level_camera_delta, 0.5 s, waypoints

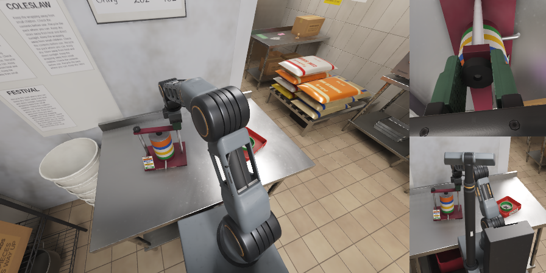R -134 500 522, 0 100 0, 24 0 -97, 29. Base. Head -18 48. Camera 747, 0 75 66, 100 0 0

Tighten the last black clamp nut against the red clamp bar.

R500500500500502500515 B500500500
